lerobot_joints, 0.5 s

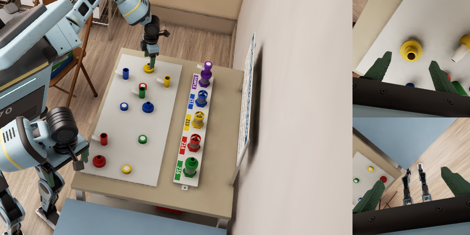R joints 123 15 -76 76 -78 111 -115, 495 -62 426, 0 0 -100, 0 -100 0, 110. L joints 71 120 -106 90 115 -44 19, 63 729 72, 0 0 -100, 89 -46 0, 74. Torso joints 476. Base. Camera 1117 -453 1534, -38 53 -76, 73 68 11
{"right_j1.pos": 123.3, "right_j2.pos": 14.7, "right_j3.pos": -75.6, "right_j4.pos": 75.9, "right_j5.pos": -78.3, "right_j6.pos": 111.3, "right_j7.pos": -114.6, "right_grip.pos": 100, "left_j1.pos": 71.2, "left_j2.pos": 119.6, "left_j3.pos": -106.4, "left_j4.pos": 89.5, "left_j5.pos": 115.1, "left_j6.pos": -44.3, "left_j7.pos": 19.2, "left_grip.pos": 67, "t1.pos": 476.0, "forward.pos": 0.0, "left.pos": 0.0, "turn_left.pos": 0.0}

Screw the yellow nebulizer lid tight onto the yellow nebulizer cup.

{"right_j1.pos": 123.4, "right_j2.pos": 14.6, "right_j3.pos": -75.6, "right_j4.pos": 75.9, "right_j5.pos": -78.3, "right_j6.pos": 111.3, "right_j7.pos": -114.5, "right_grip.pos": 100, "left_j1.pos": 74.6, "left_j2.pos": 115.6, "left_j3.pos": -112.6, "left_j4.pos": 86.2, "left_j5.pos": 115.5, "left_j6.pos": -41.1, "left_j7.pos": 18.3, "left_grip.pos": 67, "t1.pos": 475.9, "forward.pos": -0.2, "left.pos": 0.1, "turn_left.pos": 0.0}
